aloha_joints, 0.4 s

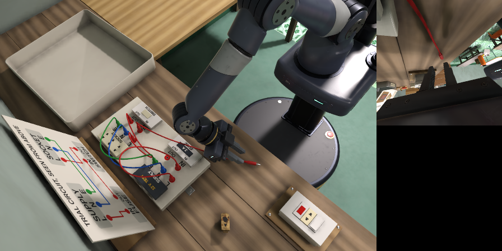R joints 13 63 72 32 81 31, 494 21 59, -36 61 -71, -86 -51 0, 23. Torso joints 527. Camera 827 195 853, -33 -39 -86, -70 71 -6
[0.221, 1.092, 1.265, 0.554, 1.409, 0.548, 0.21, 0.527]

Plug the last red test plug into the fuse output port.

[0.182, 1.124, 1.352, 0.585, 1.300, 0.500, 0.21, 0.527]
